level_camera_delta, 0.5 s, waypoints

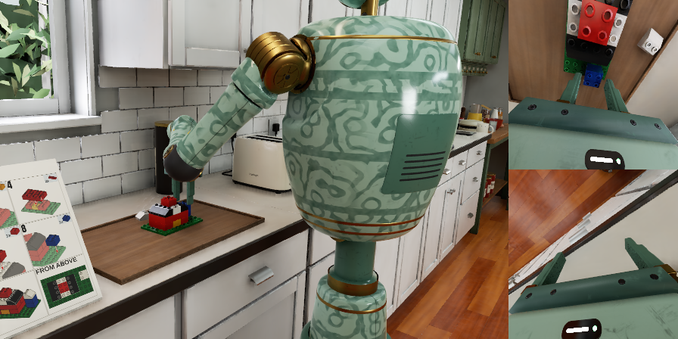R 366 389 1617, 0 100 0, -86 0 -50, 110. L -202 396 1314, 0 100 1, -84 0 54, 43. Base. Camera 1374, 1 22 98, 100 -4 0

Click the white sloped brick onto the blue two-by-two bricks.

R500500500 L474468496499430500500 B500500500
